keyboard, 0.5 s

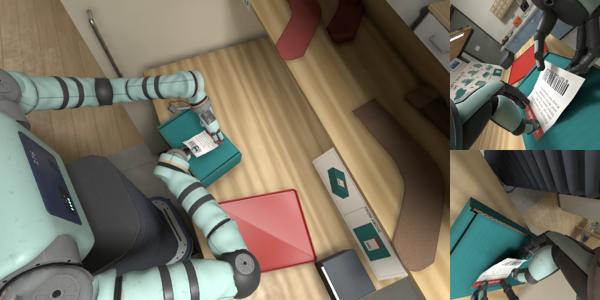R -94 794 346, 55 51 66, -77 62 17, 28, tips 12 19 105, 18 59 106, 4 59 104. L -27 815 406, 6 100 2, -65 3 76, 32, tips 13 -17 104, 18 -62 105, 3 -62 105. Base. Camera 912, 2 92 40, 100 -2 0

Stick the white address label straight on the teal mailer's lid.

R> middle 0 1 1 L> a1 f7
